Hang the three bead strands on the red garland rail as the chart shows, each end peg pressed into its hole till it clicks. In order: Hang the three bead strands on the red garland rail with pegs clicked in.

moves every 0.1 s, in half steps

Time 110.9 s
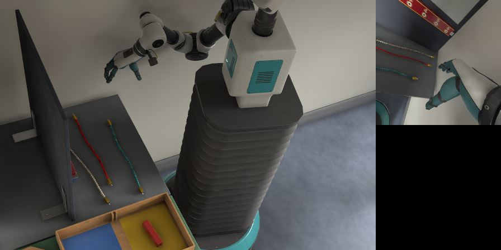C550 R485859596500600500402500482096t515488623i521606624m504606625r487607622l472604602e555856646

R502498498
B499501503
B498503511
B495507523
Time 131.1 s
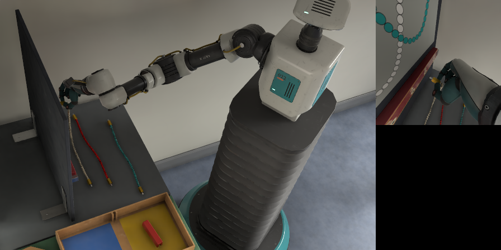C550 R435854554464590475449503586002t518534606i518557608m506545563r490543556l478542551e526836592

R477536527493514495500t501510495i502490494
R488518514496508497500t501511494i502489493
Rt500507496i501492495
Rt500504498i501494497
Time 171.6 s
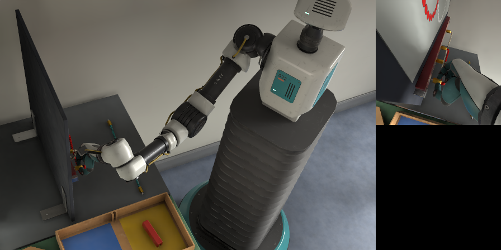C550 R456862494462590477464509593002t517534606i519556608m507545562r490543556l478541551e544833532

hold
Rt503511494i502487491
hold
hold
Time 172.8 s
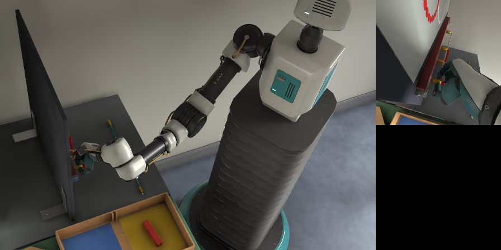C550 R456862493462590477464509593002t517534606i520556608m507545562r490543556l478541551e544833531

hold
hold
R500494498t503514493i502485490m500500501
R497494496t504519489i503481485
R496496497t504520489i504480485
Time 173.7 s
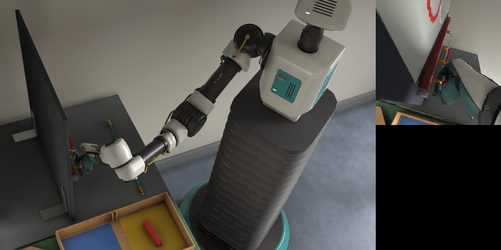C550 R455862493462590477464509593002t517534606i518557608m507545563r490543556l478541551e543831530

R491494495
R491494493
hold
hold
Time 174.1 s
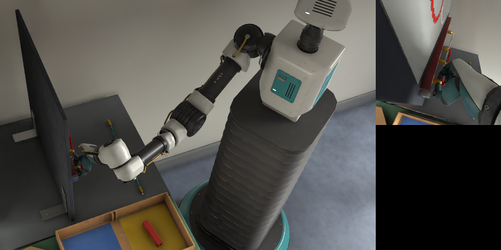C550 R454862492462590477464509593002t517534606i518556608m507545563r490543556l478541551e543830530

Rt505520489i505480485
R502496500t502510496i502489494
R506494501t500499500i500499500
R510492503t500497500i500502500
R515486506t500496501i499505500
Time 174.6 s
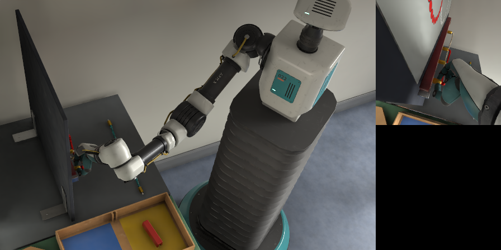C550 R454861493462589477464509593004t517532607i518558609m507545563r490543556l478541551e543832530

R524478511t500491501i499512499m500499503r500498502l500499501
R528470514t500493501i499511499m500499506r500499504l500499503
R522478511t500498499i499505499m500500506r500497505l501497504
Rm500500506r500499506l501499505
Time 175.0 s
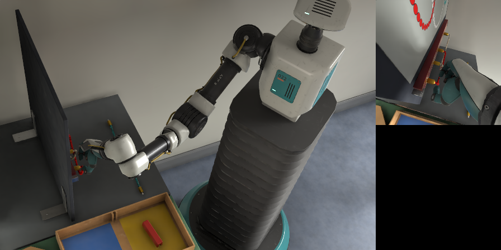C550 R458857494462589476464509593017t517525607i517569608m507544569r490541560l478540554e545835532

Ri500499500m500499505
Rr500501503l500500503
Rr500500502
R511500505500492500500m500500501r500500502l500500502
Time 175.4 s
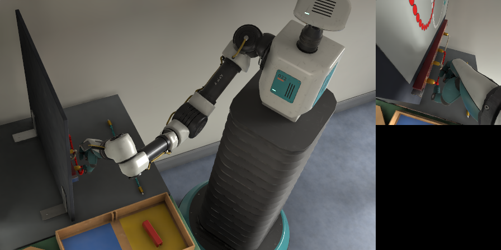C550 R458858495462590477464509593014t517526606i517568608m507543573r490541564l479539558e545835532

R526508513500476502500
R541522523502460502500
R551534532503446504500
R557548535503438504500
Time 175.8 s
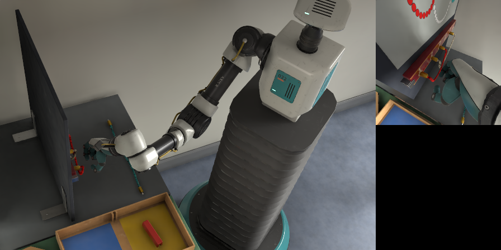C550 R465862498468589469442507581014t517527606i517568608m507543574r490540566l479539559e551847542

R562560538502434502500
R568568537502434502500
R568568537503434504500
R568568537504434503500
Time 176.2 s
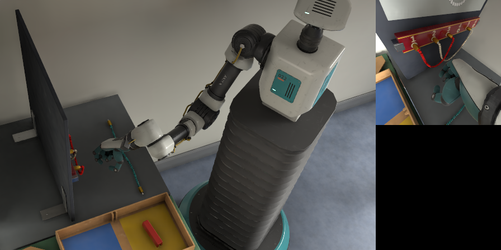C550 R478875505483590459412505548014t517527606i517568608m507543574r490540566l479539559e562860565

R568566539504434503500
R570568541503434504500
R572568541500434502500
R572568539502434502500
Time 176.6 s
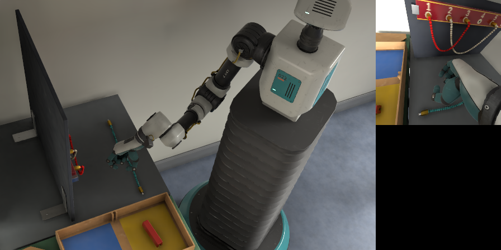C550 R492889512500591458400502505014t517527606i517568608m507543574r490540566l479539559e570863591

R572568539502434502500
R563562536502442502500
R555552531500450502500
R537532519500466502500
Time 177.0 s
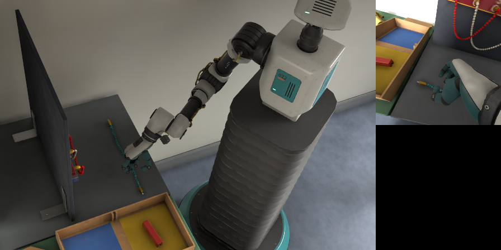C550 R505901519513591462405500469014t517527606i517568608m507543574r490540566l479539559e573859609

R519514509500484500500
R504502501
hold
hold
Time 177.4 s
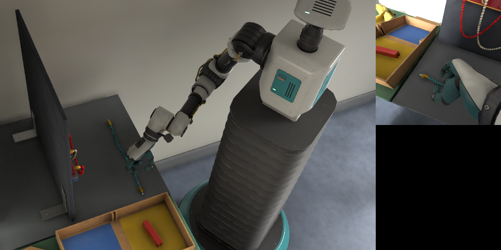C550 R508904521517591463409500458014t517527606i517568608m507543574r490540566l479539559e573858612

hold
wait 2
R499500496
hold
hold
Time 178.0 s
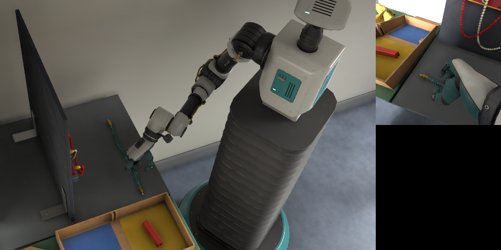C550 R508904521517591463409500458014t517527606i517568608m507543574r490540566l479539559e573858612

hold
R503506475
R502516453
R502528443
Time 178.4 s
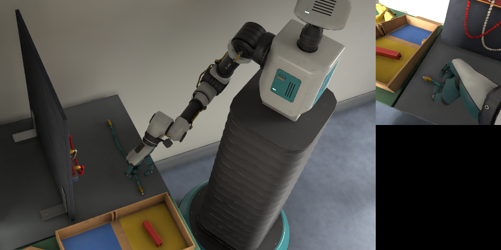C550 R508906515517591463409500458014t517527606i517568608m507543574r490540566l479539559e574861606

R504534451
R503534465500502500500
R503526479
R503520490
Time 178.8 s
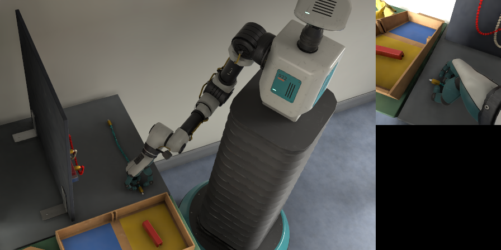C550 R508913509517591463409500459014t517527606i517568608m507543574r490540566l479539559e578864596

R501512496
R502506498
hold
hold
hold
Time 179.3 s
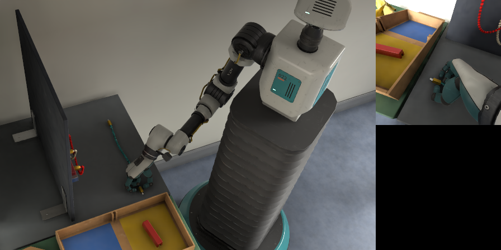C550 R508915509517591463409500459014t517527606i517568608m507543574r490540566l479539559e578864595

Rt501505500i501495500
R502498500
Ri500495500
Ri500495500
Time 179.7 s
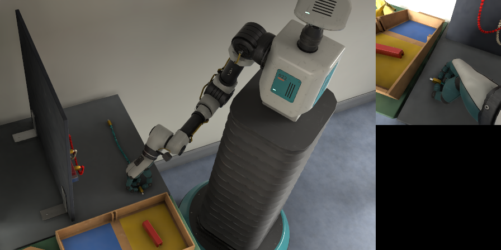C550 R508915509517591463409500459007t518531606i518563608m507543574r490540566l479539559e578864595

Rt500501500i501495500
Rt500502500i501495500
Rt500503500i501495500
Ri499500500
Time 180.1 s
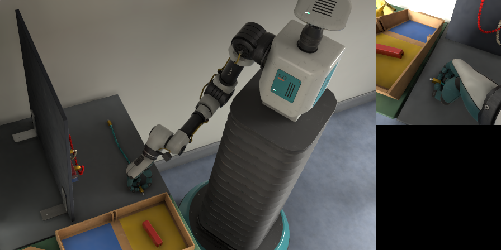C550 R508914509517591463409500459003t518533607i519558609m507543574r490540566l479539559e578864595

Rt500502498i500497498m500500499l500500499
Rt500502498m500500498r500500498l500500498
Rt500503498i501495497m500500497r500500497
Ri501495498l501501498
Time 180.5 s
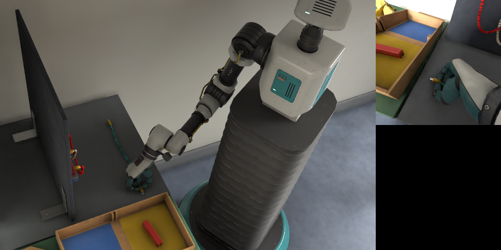C550 R508915509517591463409500459002t518534606i518557608m507543572r490541563l478539558e578864595

Rt500504498m500500497r500501498l501501498
Rt500505498i501494498m500500497r500500497l500500498
Rm500500497l500500498
R500496500i501494497m500500497r499500497l500500498
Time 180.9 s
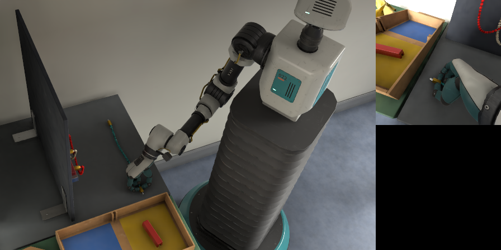C550 R508914509517591463409500459002t518534606i518557608m507543568r490541560l479540555e578864595

R495484505500502500500m500500497r499500497l501501498
R485468512500508500500
R473446524500514502500m500500497r500501498l500501498
R460432534500520502500
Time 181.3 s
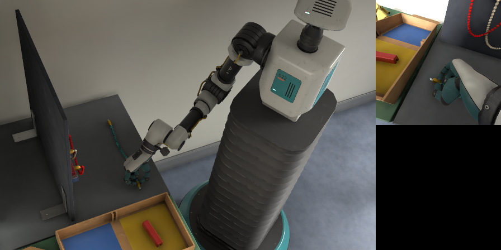C550 R504908512514591462406500465002t518534607i518557608m507543564r490541558l478541552e576863598

R445416544502524502500
R436406549504528501500m500501499r500501499l500501499
R430400550508532503500
R427400546510532503500t500507496i501493496m500501499r500501499
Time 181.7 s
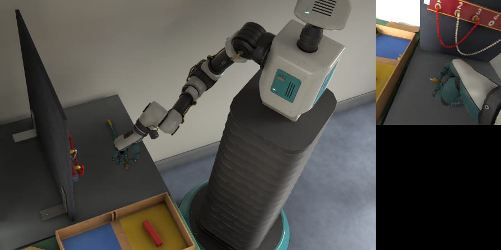C550 R491890523505593463401499485002t518534607i518557608m507544563r490542556l478542551e563857608

R427398542511532505500t501508496i502492496
R429398542513532504500t501509495i502491495
R433394541513532504500t501510495i502489494
R437390539513532506500t501512494i502488493
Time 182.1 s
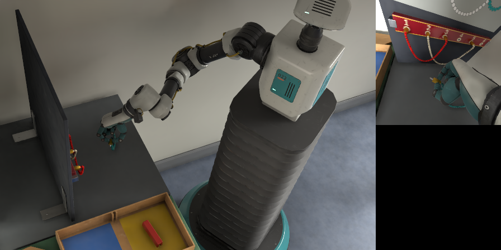C550 R477870532495595470400497506002t518534606i518557608m507545562r490543556l478542551e545846613

R440388536511532507500t501512494
R448384533507532507500
R456378530503534508500
R465378527499534508500t501510494i502489493
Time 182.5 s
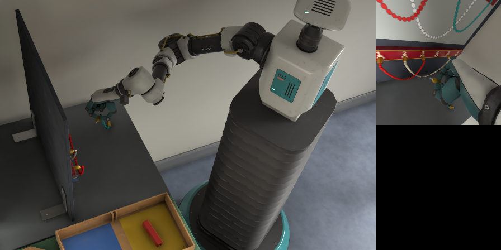C550 R467850538486596476404492525002t518534606i519557608m507545562r490543556l478542551e531832613

R473382522491536509500t501509495i502490494
R476398519485538510500t501510494i502489493
R467440525483542506500t500509496i501490494
R452488535482544500500t500508496i501491494r500501499
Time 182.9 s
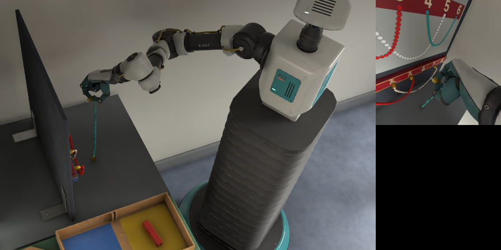C550 R461831543474593473414491550002t518534606i518557608m507545562r490543556l478542551e524823611

R437534545487542496500t500506497i502492495
R427558556493540493500t500504498i501494497
R424572563497536490500t500505497i501494496
R424572569497534490500t500506497i501492495
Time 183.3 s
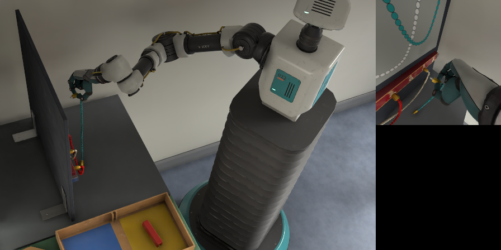C550 R445843555471592475433499574002t518534606i518557608m507545562r490543555l478542551e524825609

R423574573497532492500t500508496i502491494
R425572575495532495500t500509496i502490494
R430564568492530499500t500510495i502489493
R439552559490526501500t501512494i503488492
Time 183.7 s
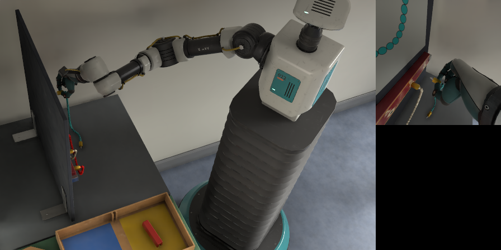C550 R430857570470592476450506587002t518534606i518557608m507545562r490543555l478542551e524827605

R453536543490520503500
R465522527493514505500
R480508513
R494500503499502504500t500509495i502489493
